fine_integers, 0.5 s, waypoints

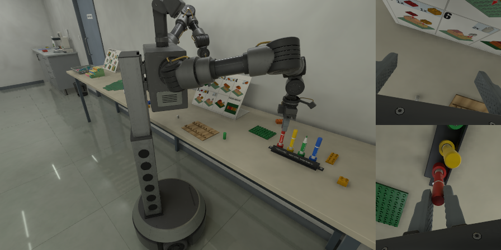R 568 -333 140, 1 0 -100, -49 -87 0, 16. L 348 300 198, -1 0 -100, 57 -82 0, 110. Base. Camera -55 -1015 606, 19 86 -48, 97 -22 -2
56808,-33290,13972,-30372,8030,-94,1634,34825,29990,19823,-29970,-9415,148,11000,0,0,0

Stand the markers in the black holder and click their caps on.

56821,-33393,13864,-30360,8018,1,3141,35015,29911,19827,-29989,-9388,96,11000,15,-1,-2
